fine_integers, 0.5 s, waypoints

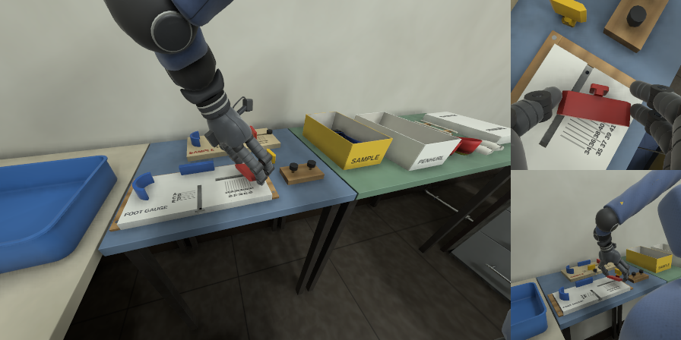R 519 -38 71, 19 -35 -92, -81 -58 6, 82, tips 0 -53 177, 15 50 178, -15 54 178. Base. Camera 140 -12 335, 80 -9 -59, -11 -99 0
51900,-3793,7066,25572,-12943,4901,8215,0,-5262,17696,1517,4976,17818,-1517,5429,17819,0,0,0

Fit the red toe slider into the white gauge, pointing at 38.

50517,-4416,6927,27585,-15349,-370,6800,0,-4950,17680,1517,4971,17815,-1517,4948,17815,-31,-1,-7
